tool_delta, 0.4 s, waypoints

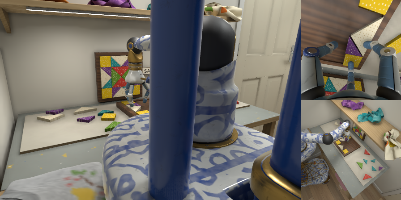R -67 283 909, -1 100 1, -97 0 -25, 71, tips 0 -44 146, 38 22 146, -38 22 146. Base. Camera 339, 0 29 96, 100 -2 0

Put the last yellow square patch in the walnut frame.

R521537490500501463501t500500500i500500500m500500500 B500500500
